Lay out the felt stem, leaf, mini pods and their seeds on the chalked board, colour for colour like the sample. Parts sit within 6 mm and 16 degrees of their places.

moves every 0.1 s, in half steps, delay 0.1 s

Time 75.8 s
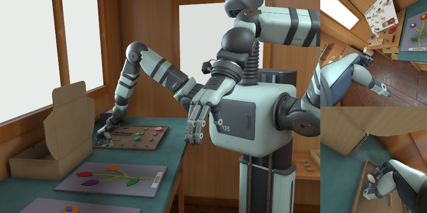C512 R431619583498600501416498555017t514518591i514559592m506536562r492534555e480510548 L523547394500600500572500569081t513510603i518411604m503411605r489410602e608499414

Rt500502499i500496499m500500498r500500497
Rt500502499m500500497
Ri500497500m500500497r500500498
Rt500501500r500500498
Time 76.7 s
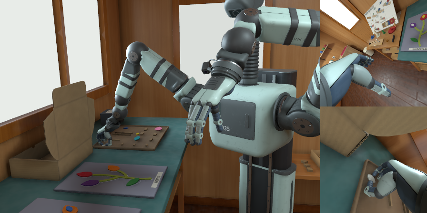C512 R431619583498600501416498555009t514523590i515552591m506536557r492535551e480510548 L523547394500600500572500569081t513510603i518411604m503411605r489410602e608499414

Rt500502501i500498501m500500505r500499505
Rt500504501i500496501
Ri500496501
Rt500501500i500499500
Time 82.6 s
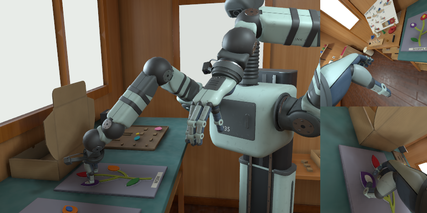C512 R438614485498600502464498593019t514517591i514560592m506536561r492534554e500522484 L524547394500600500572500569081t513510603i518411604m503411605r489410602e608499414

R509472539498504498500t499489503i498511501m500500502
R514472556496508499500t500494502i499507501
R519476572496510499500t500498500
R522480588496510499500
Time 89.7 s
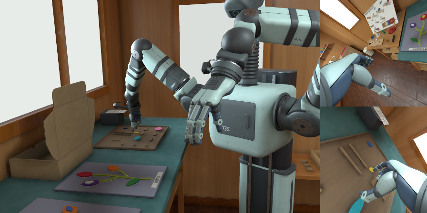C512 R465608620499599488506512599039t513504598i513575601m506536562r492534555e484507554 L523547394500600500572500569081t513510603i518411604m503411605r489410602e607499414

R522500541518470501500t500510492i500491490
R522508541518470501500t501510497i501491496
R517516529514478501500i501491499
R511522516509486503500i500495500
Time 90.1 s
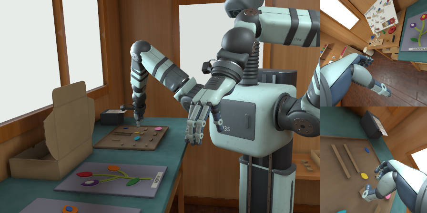C512 R469609628500600500487500599023t513515591i514565592m506536562r492534555e483509556 L524547394500600500572500569081t513510603i518411604m503411605r489410602e607499414

R505514507504492501500i500496500
hold
Rt500501500i500498500
Rt500502500
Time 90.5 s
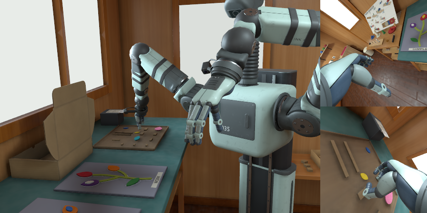C512 R469612630499600502482498598018t514518591i514560592m506536562r492534555e482512559 L523547394500600500572500569081t513510603i518411604m503411605r489410602e607499414

R502500500t500501499i501497499m500500499r500500499
R495506505t500501500i500499500m499500500r500500501
R487512508i500501500
R489518506r500500501
R494520503i500501500
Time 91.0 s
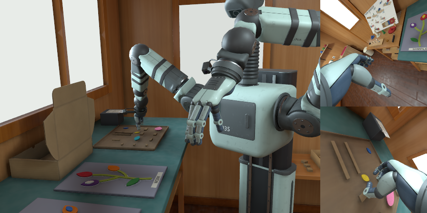C512 R467614631499600502482498598015t514520591i514559591m505536562r492534556e481514560 L523547394500600500572500569081t513510603i518411604m503411605r489410602e607499414

R500518502
R502516500500498502500
R502512500
R504508499
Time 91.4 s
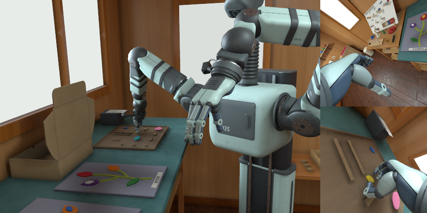C512 R466618631498600502482497598016t514520591i514559591m505536562r492534556e480516562 L523547394500600500572500569081t513510603i518411604m503411605r489410602e607499414

hold
hold
hold
Rt500504500i500497500
Rt500505500i500495500
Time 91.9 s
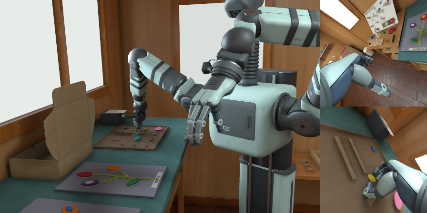C512 R467619631498600502482497598015t514520591i514559591m505536562r492534556e480517562 L523547394500600500572500569081t513510603i518411604m503411605r489410602e607499414

hold
Ri501495500
Ri501495500
Rt501502500i501495500
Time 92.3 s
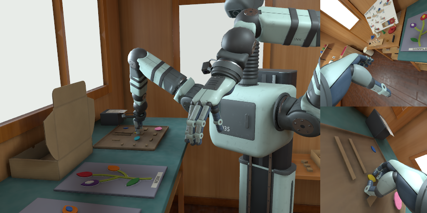C512 R467619631498600502482497598008t514525591i515554592m505536562r492534556e480517562 L523547394500600500572500569081t513510603i518411604m503411605r489410602e607499414

Rt500502500i500495500
Rt500499499i500499499
Rt500501498i500498498m501500498r500500498
hold
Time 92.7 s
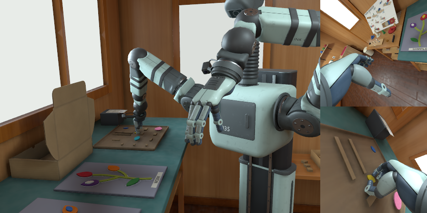C512 R467619631498600502482497598006t514524590i515551591m505536562r492534556e480517562 L523547394500600500572500569081t513510603i518411604m503411605r489410602e607499414

Rt500503499i500498499m500500497r500500497
R502498502t500502500
R502496502m500500498r500500498
R502496500m500501498r500501498
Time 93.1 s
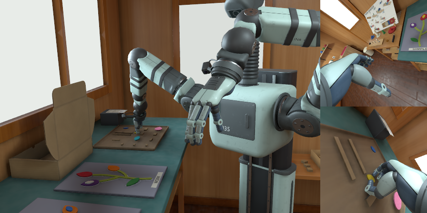C512 R466618631498600502482497598006t514525590i515550591m505536559r492534553e480517562 L523547394500600500572500569081t513510603i518411604m503411605r489410602e607499414

R502496500i500497500
R502496500
hold
hold
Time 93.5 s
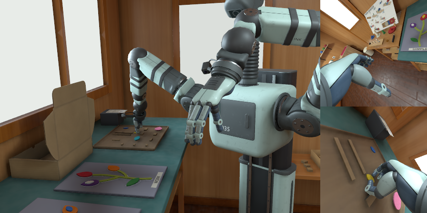C512 R466618631498600502482497598006t514525590i515550592m505537557r492535551e480516562 L523547394500600500572500569081t513510603i518411604m503411605r489410602e607499414

Rt500503499
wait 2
R502490500
R501480496500498500500i501497498
R500474486500492500500
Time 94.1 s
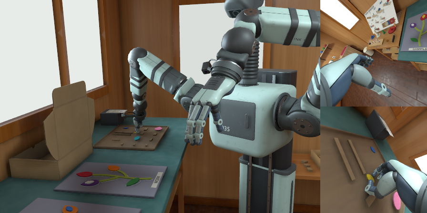C512 R466617631498600503481497598006t514526591i515550592m505537557r492535551e480515561 L523547394500600500572500569081t513510603i518411604m503411605r489410602e607499414

R498470476500484500500
R494470465500476500500
R487472451500468500500
R483476436500460500500
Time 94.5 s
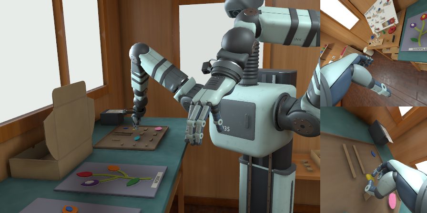C512 R465611625498600502467497594006t514525591i516550592m505537557r492535551e483509556 L524547394500600500572500569081t513510603i518411604m503411605r489410602e607499414

R479480427500454500500e509476460
R477484419500450500500e504482457
R476486413500448500500e512480465
R474488409498446500500e520476476
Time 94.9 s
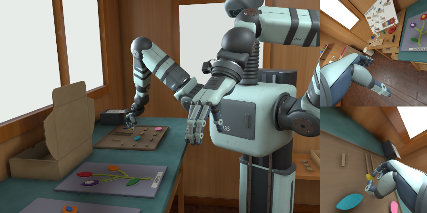C512 R460607608498600503436497577006t514525591i516550592m505537557r492535551e486504547 L523547394500600500572500569081t513510603i518411604m503411605r489410602e607499414

R476490411498446500500
R476492411500446500500e510488478
R473494407500446500500e501496469
R473496407500446500500e504496477
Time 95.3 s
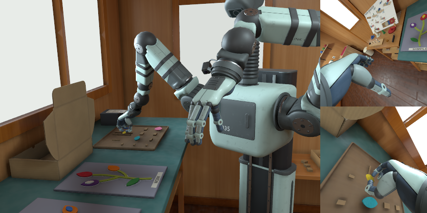C512 R454605588497600502411497545006t514525591i516550592m505537557r492535551e488501542 L524547394500600500572500569081t513510603i518411604m503411605r489410602e607499414

R473496407498446500500e508494486
R473496407498446500500e508494490
R473498407500446500500
R473498407500446500500
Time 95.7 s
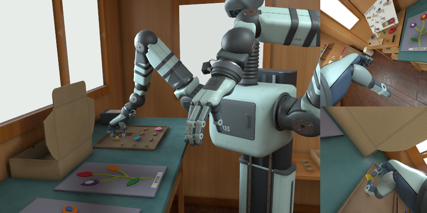C512 R448605569497600501401497511006t514525591i516550592m505537557r492535551e490500539 L523547394500600500572500569081t513510603i518411604m503411605r489410602e607499414

R473498405500446500500
R473500405500446500500
R473500407500446500500
R473500407498446500500
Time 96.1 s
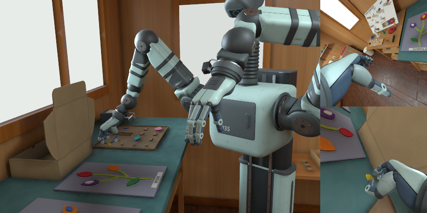C512 R442605548497600500405498470006t514525591i516550592m505537557r492535551e490500536 L524547394500600500572500569081t513510603i518411604m503411605r489410602e607499414

R473502407498446500500
R473504407500446500500
R474506409500446500500
R474508411500446500500
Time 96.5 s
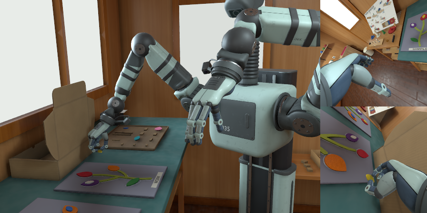C512 R435606525498600499429498430006t514525591i516550592m505537557r492535551e485504531 L524547394500600500572500569081t513510603i518411604m503411605r489410602e608499414

R475510415500446502500
R478514425500448502500
R483520438500454500500
R489522459498462500500
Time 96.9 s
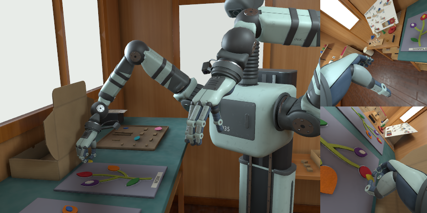C512 R429609507498600499462498407006t514525591i516550592m505537557r492535551e478513527 L523547394500600500572500569081t513510603i518411604m503411605r489410602e608499414

R494522479498472500500
R499514492500484500500
hold
hold
